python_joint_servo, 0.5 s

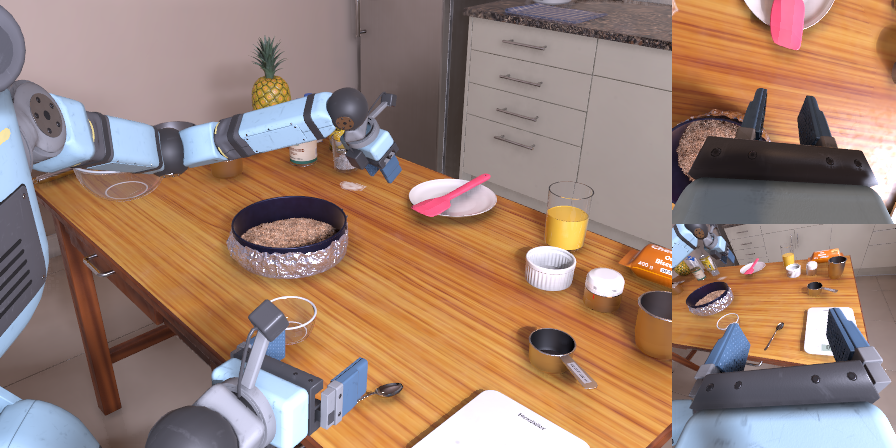R joints 18 10 -18 126 -124 60 -23, 524 -63 1007, 49 86 -12, 87 -50 2, 94. L joints 20 61 -7 101 37 -90 -124, 577 646 922, 38 39 -84, 72 -69 0, 40. Torso joints 219. Camera 607 -621 1461, -9 88 -46, 100 9 -2
right.servo_j([0.307, 0.182, -0.319, 2.195, -2.170, 1.041, -0.397])
right.gripper.move(0.094)
left.servo_j([0.341, 1.072, -0.120, 1.766, 0.654, -1.578, -2.173])
left.gripper.move(0.040)
torso.move(0.219)

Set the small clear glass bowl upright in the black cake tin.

right.servo_j([0.309, 0.181, -0.319, 2.196, -2.172, 1.043, -0.395])
left.servo_j([0.103, 1.104, 0.001, 2.127, 0.653, -1.694, -1.971])
